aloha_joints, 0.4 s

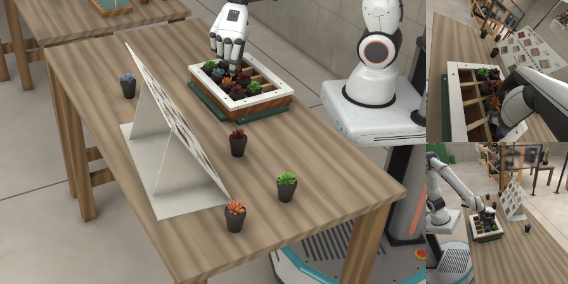R joints 31 8 116 19 80 -140, 483 -99 85, 1 2 -100, 41 91 2, 27, tips 20 32 177, 21 98 178, 9 63 94, -14 59 84, -30 58 76. Torso joints 457. Base. Camera 761 1387 914, -11 -79 -60, -99 13 1
[0.544, 0.140, 2.026, 0.324, 1.395, -2.443, 0.19, 0.020, 0.032, 0.177, 0.021, 0.098, 0.178, 0.009, 0.063, 0.094, -0.014, 0.059, 0.084, -0.030, 0.058, 0.076, 0.457, 0.000, 0.000, 0.000]

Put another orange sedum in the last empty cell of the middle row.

[0.543, 0.140, 2.029, 0.328, 1.388, -2.444, 0.18, 0.020, 0.032, 0.176, 0.021, 0.098, 0.178, 0.009, 0.063, 0.094, -0.015, 0.059, 0.084, -0.030, 0.058, 0.076, 0.457, 0.000, 0.000, 0.000]
